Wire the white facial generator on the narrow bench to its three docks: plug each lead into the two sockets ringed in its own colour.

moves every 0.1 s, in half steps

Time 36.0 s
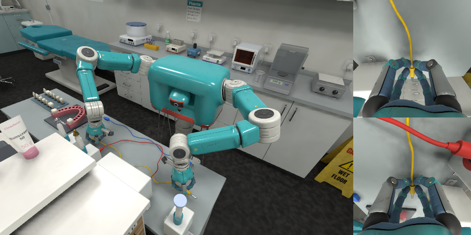C537 R404671413480598506413485453011t500491621i511500622m500515623r486500623e391585470 L513665348515598486498515599011t500510622i511500621m500485622r485500622e575592362

R498480514500446500500 L431476563498564500500e449486506
R498480516500446500500 L433480561498566502500
R498484520500446500500 L435488559500566502500
R498488520500444500500 L435492557500564500500
R498492522500444500500 L436494555500564500500
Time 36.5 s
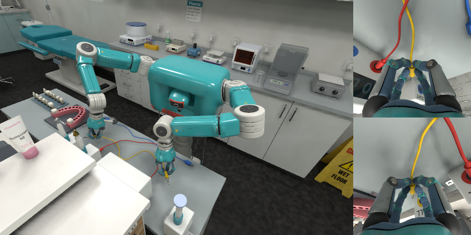C537 R403667417479598496443485419011t500491621i511500622m500515623r486500623e387582479 L496662362505598480550515585011t500510622i511500621m500485622r485500622e561591364

R495494524500446500500e490492535 L436498555500564500500
R495496524500446500500 L433500557500564502500
R495496524500446500500 L429502559500564502500e444504518
R493498525502446500500 L419508562500564502500
R489498525502446500500 L413512563498556502500
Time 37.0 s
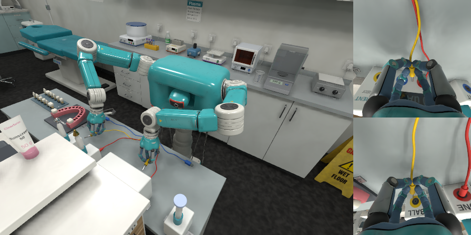C537 R401666423484598486496485401011t500491621i511500622m500515623r486500623e384581490 L474663379492598481592515535011t500510622i511500621m500485622r485500622e546593368

R486500517500454500500 L416516549500534500500
R481500506500466500500 L426514530500512500500
R483498494500482500500 L449510508
R487498487500494500500 L473504493
R495498489 L489500491
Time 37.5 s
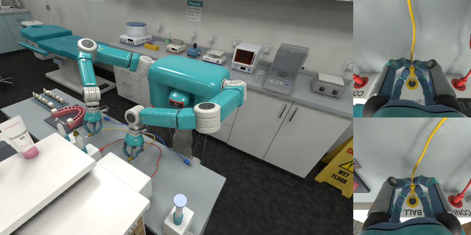C537 R397667424488598482522485404011t500491621i511500622m500515623r486500623e382582495 L457666386489598482597514520011t500510622i511500621m500485622r485500622e531598376

R498496496
hold
hold
hold
R498498498 L498498496502502498500
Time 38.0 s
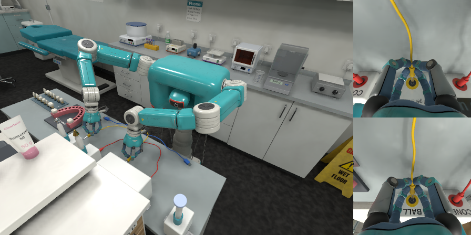C537 R397667423488598482523485404011t500491621i511500622m500515623r486500623e383582494 L456667385489598482597515520011t500510622i511500621m500485622r485500622e531598376

R495496493 L495496489506504497500
R493496489500500498500 L493496487
R491496489 L491498487
R491496489 L491498487
R491496487 L491496487
